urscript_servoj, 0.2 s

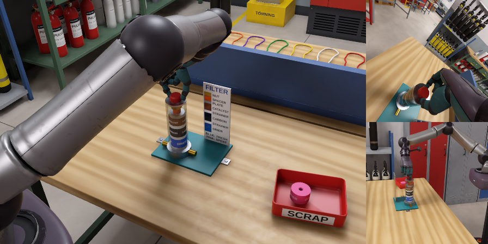R joints 24 58 50 65 -5 71 -92, 606 112 206, 1 -1 -100, -22 98 -1, 14, tips 14 26 124, 16 66 125, 6 44 70, -10 40 62, -21 39 56. Torso joints 711. Base. Camera -23 -532 762, 58 57 -59, 68 -73 -5
servoj([0.4169, 1.0166, 0.8747, 1.1379, -0.0839, 1.2443, -1.6044])
rq_move(219)
set_thumb([0.014, 0.026, 0.124])
set_index([0.016, 0.066, 0.125])
set_middle([0.006, 0.044, 0.070])
set_ring([-0.010, 0.040, 0.062])
set_little([-0.021, 0.039, 0.056])
set_torso([0.711])
set_base([0.000, 0.000, 0.0000])

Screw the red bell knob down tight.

servoj([0.4898, 0.7898, 0.7689, 1.4947, 0.0609, 0.6827, -1.1214])
rq_move(255)
set_thumb([0.017, 0.044, 0.119])
set_index([0.018, 0.049, 0.120])
set_middle([0.006, 0.044, 0.067])
set_ring([-0.010, 0.040, 0.059])
set_little([-0.020, 0.040, 0.054])
